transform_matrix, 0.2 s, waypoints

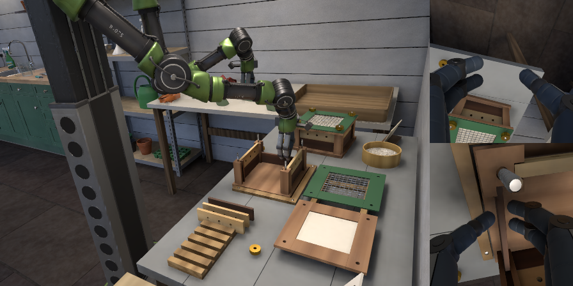R 599 90 57, -4 -13 -99, -23 -96 14, 14, tips 0 -16 145, 12 15 147, -12 15 147. L 405 399 203, 0 0 -100, 8 100 0, 41, tips 0 30 145, 12 -29 146, -12 -29 146. Base. Camera 715 -913 565, -32 86 -40, 95 31 -10
right matrix: 0.972 -0.234 -0.036 0.599 -0.237 -0.962 -0.134 0.090 -0.003 0.139 -0.990 0.057; gripper: 0.014; thumb: 0.000 -0.016 0.145; index: 0.012 0.015 0.147; middle: -0.012 0.015 0.147
left matrix: -0.997 0.077 -0.001 0.405 0.077 0.997 -0.003 0.399 0.001 -0.003 -1.000 0.203; gripper: 0.041; thumb: 0.000 0.030 0.145; index: 0.012 -0.029 0.146; middle: -0.012 -0.029 0.146
base: 0.000 0.000 0.000

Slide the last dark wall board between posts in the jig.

right matrix: 0.972 -0.234 -0.035 0.599 -0.237 -0.962 -0.134 0.090 -0.002 0.139 -0.990 0.100; thumb: 0.000 -0.015 0.145; middle: -0.012 0.016 0.147
left matrix: -0.997 0.077 -0.001 0.404 0.077 0.997 -0.002 0.399 0.001 -0.002 -1.000 0.203
